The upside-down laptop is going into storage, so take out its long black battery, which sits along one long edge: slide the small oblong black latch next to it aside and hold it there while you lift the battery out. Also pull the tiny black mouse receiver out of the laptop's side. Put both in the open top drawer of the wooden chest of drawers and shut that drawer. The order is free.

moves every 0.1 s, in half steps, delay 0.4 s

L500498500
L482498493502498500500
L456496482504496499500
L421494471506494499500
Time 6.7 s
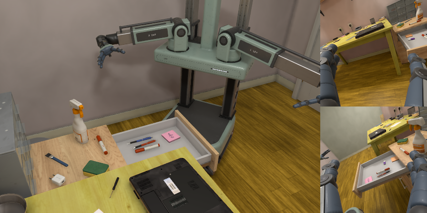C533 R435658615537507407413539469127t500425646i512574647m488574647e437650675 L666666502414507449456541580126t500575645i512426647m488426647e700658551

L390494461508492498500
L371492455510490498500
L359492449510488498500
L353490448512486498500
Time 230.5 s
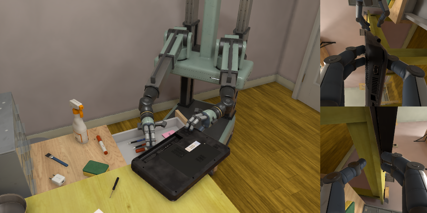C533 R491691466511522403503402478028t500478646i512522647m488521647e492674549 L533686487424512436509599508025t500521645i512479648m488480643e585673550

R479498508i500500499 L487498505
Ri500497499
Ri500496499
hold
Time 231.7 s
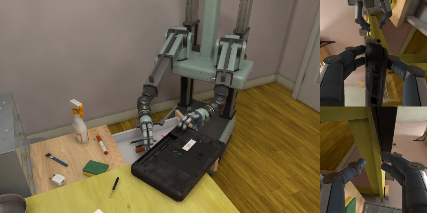C533 R490691471511522403502403478027t500478646i512522647m488521647e490674552 L526686489426512434509599509028t500523645i512477648m488479645e578673553

R549492611527510501500 L544498467500518500500i500499499m500498501
R559494602525514501500 L563498449500526500500i500501500
R570496594522520500500 L578498440500534500500
R584496583520524498500 L588498431500538500500i500501500
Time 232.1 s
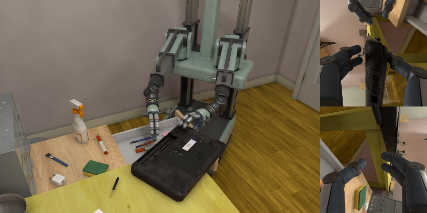C533 R495690486507534406502406466027t500478646i512522647m488521647e498667567 L527686489425512435509599508042t500530645i512469648m488471645e579673552

R593496575518528498500 L592498429500538500500
R597496568516530499500 L592498429500538500500
R600496560516530499500 L590498431500538500500
R595494536514532497500 L583498438500536500500
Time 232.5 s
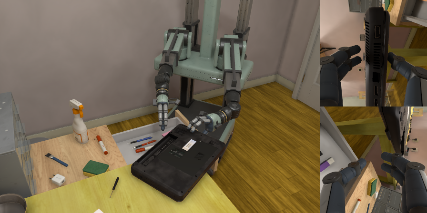C533 R506690505499548412499412452027t500478646i512522647m488521647e510660581 L537686481416512447510599507046t500532645i512468647m488469646e589674540

R591496508510532498500 L569498449500530500500
R587494474508534498500 L546498466
R584494451506534499500 L523498483500510500500
R574494440504532499500 L507498495
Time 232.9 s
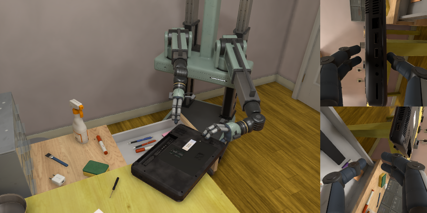C533 R522690516486557419490418444027t500478646i512522647m488521647e529655590 L551686469407512466511599504046t500532645i512468647m488469646e606674518

R562496445502528500500
R542496463
hold
hold
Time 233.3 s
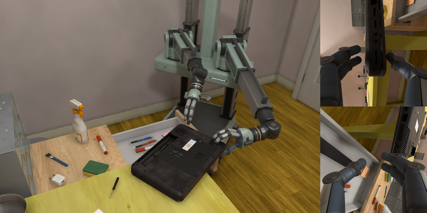C533 R535690513474560425480420443027t500478646i512522647m488521647e547653584 L559686464404512476512599503046t500532645i512468647m488469646e616675504

hold
hold
hold
hold
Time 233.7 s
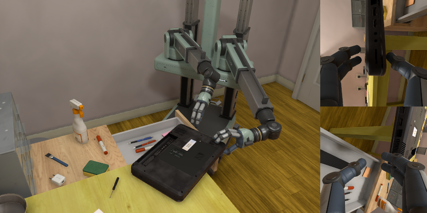C533 R543689506465561429473421445027t500478646i512522647m488521647e558652574 L559686464404512477512599503046t500532645i512468647m488469646e616675503

R498500500 L498498500
L496498501
R496500501
hold
L498498500
hold
R500498500
R500498498 Lt500496500i500505500m500505500
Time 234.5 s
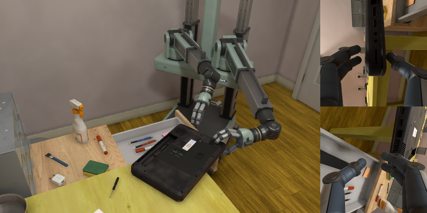C533 R543690506465561429473421445027t500478646i512522647m488521647e558652574 L559686464404512477512599503046t500532645i512468647m488469646e616675503

R495498493
R489498486 Lt500496500i500505500
R484498479 Lt500496500i500505500m500505500
R481498475 Lt500496500i500505500m500504500
R481498475 Lt500496500i500505500m500504500
R481498477 Lt500496500i500505500m500501500
